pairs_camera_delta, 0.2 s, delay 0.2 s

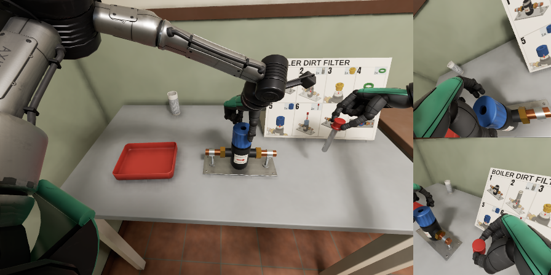R 368 -43 491, -56 70 45, -22 -65 73, 10, tips 15 29 124, 15 64 125, 7 45 62, -10 43 56, -22 42 51. L 108 -28 525, 4 74 67, 29 63 -72, 70, tips 15 -4 124, 24 -89 126, 6 -89 125, -10 -41 65, -22 -40 57. Base. Head 27 38. Camera 506, -4 -74 -67

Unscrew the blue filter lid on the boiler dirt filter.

R: position x=+0 y=+1 z=+0 rotation rx=-0.1 ry=+0.0 rz=+0.0 grip=-10 thumb thumb_x=+1 thumb_y=+12 thumb_z=-3 index index_x=+2 index_y=-12 index_z=-3 middle middle_x=+0 middle_y=+0 middle_z=+0 ring ring_x=+0 ring_y=-1 ring_z=+0 little little_x=+1 little_y=+0 little_z=+0 | L: position x=-1 y=+1 z=+1 rotation rx=+2.4 ry=+37.5 rz=+33.3 grip=+1 thumb thumb_x=+0 thumb_y=+0 thumb_z=+0 index index_x=+0 index_y=+0 index_z=+0 middle middle_x=+0 middle_y=+0 middle_z=+0 ring ring_x=+0 ring_y=+0 ring_z=+1 little little_x=+0 little_y=+0 little_z=+2 | base forward=+0 left=+0 turn_left=+0.0
